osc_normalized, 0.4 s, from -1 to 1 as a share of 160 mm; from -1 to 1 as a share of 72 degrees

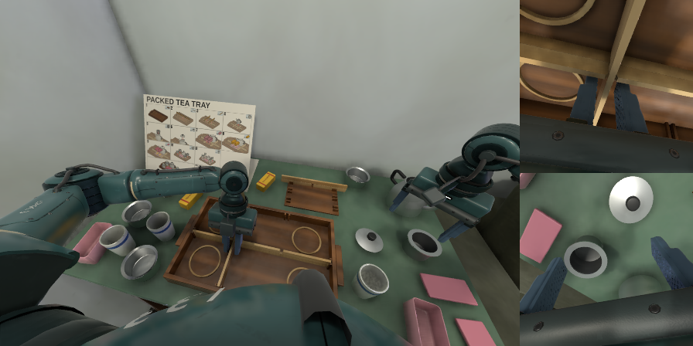R 431 -280 146, 0 0 -100, 60 80 0, 93. L 314 145 35, -35 0 -94, 1 -100 0, 20. Base. Camera 110 19 526, 71 17 -69, 24 -97 0

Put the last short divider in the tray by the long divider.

[0.446, 0.473, -0.106, -0.001, 0.005, -0.275, 0.27, -0.016, 0.062, 0.202, -0.001, -0.006, 0.037, 0.60, 0.000, 0.000, 0.000]
